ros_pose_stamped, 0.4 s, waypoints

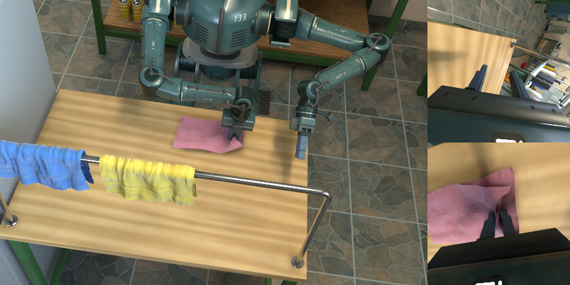R 361 94 822, -1 -6 -100, -1 100 -6, 16. L 506 305 956, 76 -1 -65, 65 -1 76, 49. Base. Camera 1475 49 2210, -61 -1 -79, -11 99 7
right_pose: {position: {x: 0.3605, y: 0.0939, z: 0.8223}, orientation: {x: 0.003, y: -1.000, z: 0.029, w: 0.003}}
right_gripper: {position: 0.0160}
left_pose: {position: {x: 0.5060, y: 0.3052, z: 0.9561}, orientation: {x: 0.645, y: 0.639, z: 0.294, w: 0.298}}
left_gripper: {position: 0.0493}
base: {forward: 0.0000, left: 0.0000, turn_left: 0.000}

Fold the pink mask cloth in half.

right_pose: {position: {x: 0.3604, y: 0.1057, z: 0.8209}, orientation: {x: 0.003, y: -0.999, z: 0.050, w: 0.004}}
right_gripper: {position: 0.0378}
